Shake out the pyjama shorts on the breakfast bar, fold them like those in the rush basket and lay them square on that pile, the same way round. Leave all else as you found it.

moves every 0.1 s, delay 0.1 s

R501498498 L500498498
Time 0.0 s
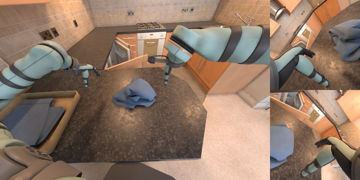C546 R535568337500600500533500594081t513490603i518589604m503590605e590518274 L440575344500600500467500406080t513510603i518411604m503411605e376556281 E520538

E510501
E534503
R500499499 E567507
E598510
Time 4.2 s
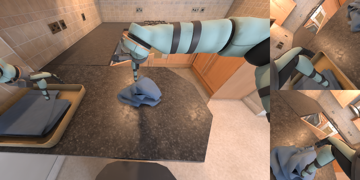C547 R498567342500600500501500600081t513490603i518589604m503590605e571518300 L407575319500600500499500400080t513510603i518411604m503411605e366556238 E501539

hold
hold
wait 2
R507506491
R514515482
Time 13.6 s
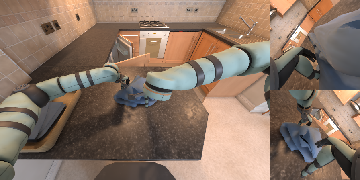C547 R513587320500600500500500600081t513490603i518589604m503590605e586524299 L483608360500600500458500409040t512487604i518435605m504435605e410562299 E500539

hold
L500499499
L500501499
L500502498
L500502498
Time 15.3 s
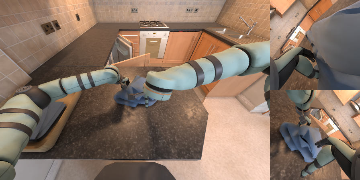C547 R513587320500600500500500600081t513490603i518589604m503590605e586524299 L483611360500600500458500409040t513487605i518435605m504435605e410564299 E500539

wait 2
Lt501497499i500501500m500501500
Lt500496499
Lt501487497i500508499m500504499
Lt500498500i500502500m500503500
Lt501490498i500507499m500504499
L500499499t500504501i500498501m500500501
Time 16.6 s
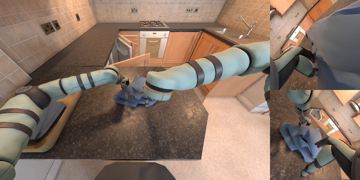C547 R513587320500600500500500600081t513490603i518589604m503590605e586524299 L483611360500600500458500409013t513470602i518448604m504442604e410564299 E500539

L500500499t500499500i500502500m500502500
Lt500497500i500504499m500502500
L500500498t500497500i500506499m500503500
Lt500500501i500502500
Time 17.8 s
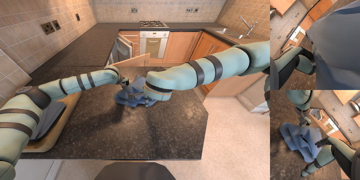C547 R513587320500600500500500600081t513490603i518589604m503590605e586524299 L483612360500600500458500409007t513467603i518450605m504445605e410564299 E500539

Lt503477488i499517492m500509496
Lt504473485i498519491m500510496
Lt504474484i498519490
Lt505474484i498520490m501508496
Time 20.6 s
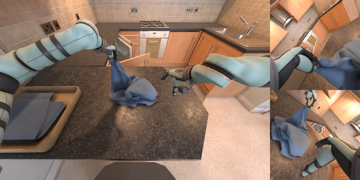C547 R540574329494599515463484592081t513491604i518588605m503588605e620525270 L470561367506599516466517407000t512461602i519453605m504452604e401539295 E500539

R508492506505493503500t500507500i500489500m500489500 L499460497510498497500t506472482i497523487
R508492505505493503500t500505500i500496500m500495500 L500461496511498497500
R508493505505494503500t500501500 L500462495511498496500
R507493505505494503500t500510501i500495501m500497500 L499464495510498496500
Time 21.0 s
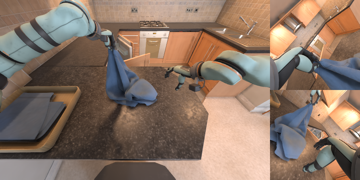C547 R544571332487597522455475586064t513500604i518577605m503577605e624527264 L470544366509595531470533410000t512461602i519453605m505452604e400534293 E500539

R506494505504494502500t500503500i500498500m500498500 L500466494510498497500
R505494505504495502500t500508500i500496500m500497500 L500467494510498497500
R504495505504495503500t500498499i500502499m500501500 L501469495509499497500
R504495504504495503500m500501500 L501471494508499498500
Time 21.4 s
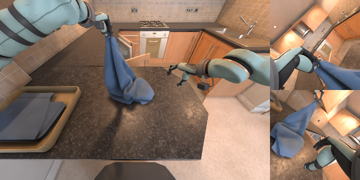C547 R546569335482595526449468580055t513506605i518574606m503575605e626527260 L471529365513588545474547415000t512461602i519453605m505452604e399531291 E500539

R503495503504495502500t500496500m500501500 L501473494507499498500
R502495503504496501500 L502474494507499498500
R502496504503496502500 L502476494507499498500
R501496503502496502500 L501477494507499497500
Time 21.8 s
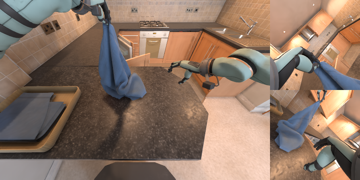C547 R548567337477592530444462574060t513503604i518576605m503576605e626528259 L472518363515583554477556421000t512461602i519453605m505452604e400528291 E500539

R501496502503496501500 L501478494506499498500
R501496502503497501500 L502481495505499498500
L501488496
Li497524487
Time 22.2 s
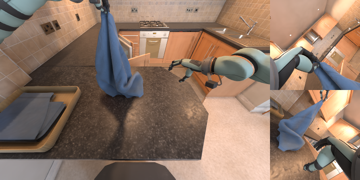C547 R548566339473591532441458569060t513503605i518576605m503576605e627528258 L473510362516577561480563425000t512461602i519453605m505452604e400526291 E500539

L499497498501500500500
hold
Lm499511495
hold
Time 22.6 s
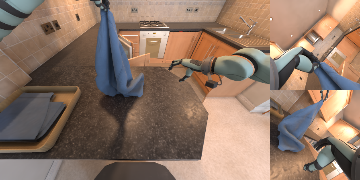C547 R548566339473591532442458569060t513503605i518576605m503576605e627528258 L473510362516577562480564426000t512461602i519453605m505452604e400526290 E500539

hold
R499498499
R498498499 Lm502509495
hold
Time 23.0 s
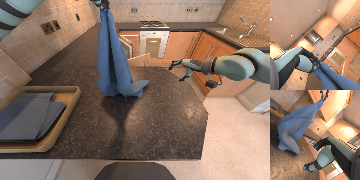C547 R548566339473591532442458569060t513503605i518576605m503576605e627528259 L472510362516577562480564426000t512461602i519453605m502454604e400526290 E500539

hold
hold
hold
hold
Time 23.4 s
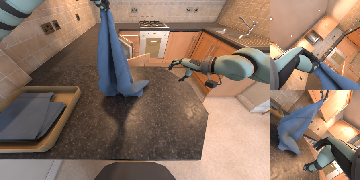C547 R548566339473591532442458569060t513503605i518576605m503576605e627528259 L472510362516577562480564426000t512461602i519453605m503454604e400526290 E500539

hold
hold
R499499498
hold
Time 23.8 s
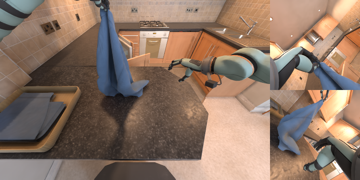C547 R548566339473591532442458569060t513503605i518576605m503576605e627528259 L472510362516577562480564426000t512461602i519453605m503454604e400526290 E500539

hold
hold
hold
hold
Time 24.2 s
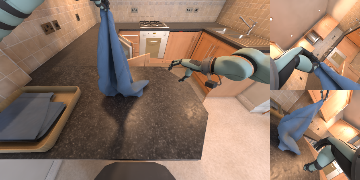C547 R548566339473591532442458570060t513503605i518576605m503576605e627528259 L472510362516577562480564426000t512461602i519453605m503454604e400526290 E500539

hold
hold
hold
hold
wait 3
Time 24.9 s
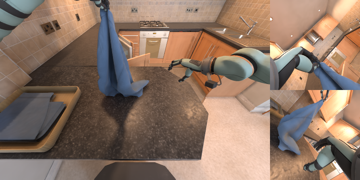C547 R548566339473591532442458569060t513503605i518576605m503576605e627528259 L472510362516577562480564426000t512461602i519453605m503454604e400526290 E500539

hold
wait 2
L500489496502503499500
L501480493503505498500e499494497
L502476492503506498500
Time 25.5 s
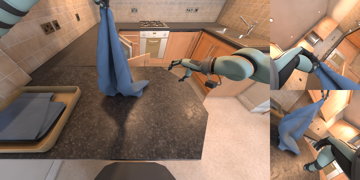C547 R548566339473591532442458570060t513503605i518576605m503576605e627528259 L473506361520575563478566428000t512461602i519453605m503454604e400525290 E500539

L502475491504507498500
L501475492504507498500
L501474492504507498500
L502473491505508498500
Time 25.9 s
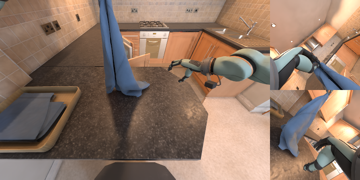C547 R548567339473591532442458569060t513503605i518576605m503576605e627528259 L474495358528571564473570434000t512461602i519453605m503454604e400523289 E500539

L502472491505509497500
L502472491505509497500t506472482
L502472490505509497500
L502473490506510497500
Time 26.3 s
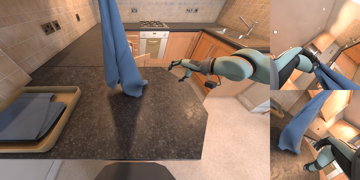C547 R548567339473591532442458569060t513503605i518576605m503576605e627528259 L476484355540565564467576444000t512461602i519453605m503454604e401521289 E500539

L502475491506511497500
L502478493505512496500
L501481493505513496500
L501483494503513497500
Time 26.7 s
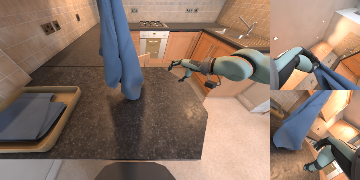C547 R548567339473591532442458570060t513503605i518576605m503576605e627528259 L478474352554558561462582456000t512461602i519453605m503454604e402522290 E500539

L502484494502514498500
L502485494502515498500
L502486494501515497500
L502487495501515497500
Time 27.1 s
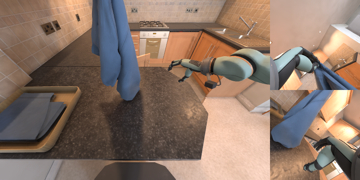C547 R548567339473591532442458570060t513503605i518576605m503576605e627528259 L479468350568555548456584467000t512461602i519453605m503454604e407523293 E500539

L502488495501514498500
L502489495501513498500i497524487
L502489495501513498500
L501490496501513498500
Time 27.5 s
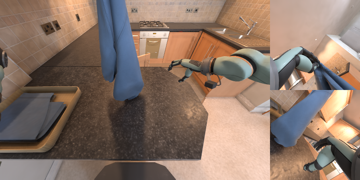C547 R548567339473591532442458570060t513503605i518576605m503576605e627528259 L481464348579552533453585478000t512461602i519454605m503454604e414522297 E500539

L501492496501512498500
L501494497501511499500
L501494497501510499500
L500495498501509498500
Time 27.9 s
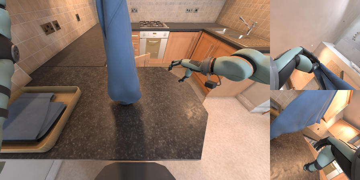C547 R548567339473591532442458570060t513503605i518576605m503576605e627528259 L481461347584550520452587488000t511461602i519454605m503454604e421519298 E500539

L500495498501509498500
L500496498500508499500
L500497498500507499500
L500498498501507499500
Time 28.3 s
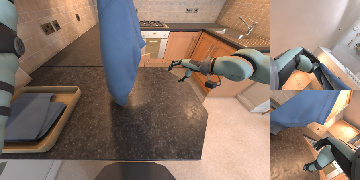C547 R548567339473591532442458570060t513503605i518576605m503576605e627528259 L482460347587548509452588494000t511461601i519454605m503454604e427515298 E500539

L500498498501507499500
hold
L500499497500501500500
hold
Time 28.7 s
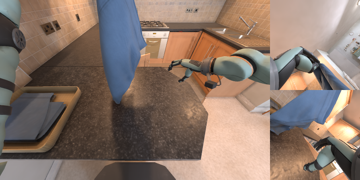C547 R548567339473591532442458570060t513503605i518576605m503576605e626528259 L482460347588547504453588498000t511461601i519454605m503454604e430513297 E500539

hold
L498498498
hold
hold
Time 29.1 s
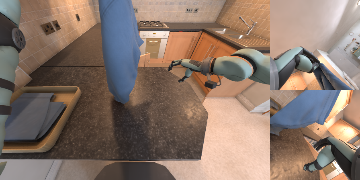C547 R548567339473591532442458570060t513503605i518576605m503576605e627528259 L482460347588547503453588498000t511461601i519454605m503454604e430512297 E500539

hold
hold
hold
hold
